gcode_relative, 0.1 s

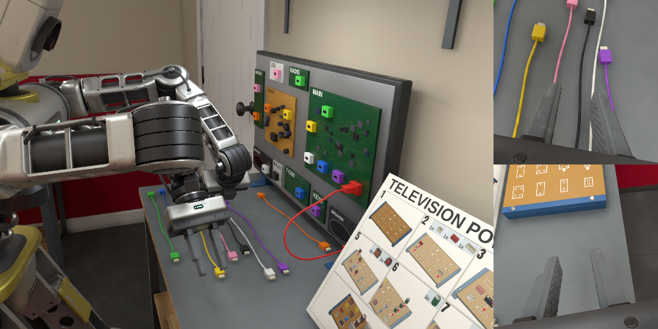R 394 -192 101, 22 -68 -70, -95 -30 0, 30. L 449 156 81, -10 70 -71, 99 14 0, 30. Base. Camera 334 -808 524, 18 92 -35, 98 -19 1

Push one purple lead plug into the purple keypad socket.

M100 (base) 0.0 0.0 2.6
